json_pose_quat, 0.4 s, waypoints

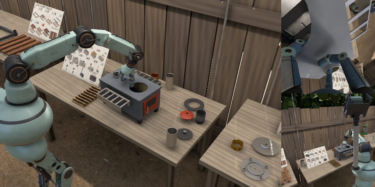R 556 -196 863, -14 37 -92, -37 84 40, 76, tips 0 -58 145, -15 -9 114, -51 36 147. Base. Camera -631 -1251 1902, 65 49 -58, 61 -80 0
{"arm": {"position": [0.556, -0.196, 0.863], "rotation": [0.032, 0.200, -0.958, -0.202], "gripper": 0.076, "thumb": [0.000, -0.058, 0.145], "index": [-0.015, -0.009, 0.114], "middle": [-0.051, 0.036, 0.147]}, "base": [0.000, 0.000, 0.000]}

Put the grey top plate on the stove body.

{"arm": {"position": [0.557, -0.197, 0.858], "rotation": [0.027, 0.201, -0.960, -0.193], "gripper": 0.061, "thumb": [0.000, -0.034, 0.145], "middle": [-0.026, 0.002, 0.142]}}
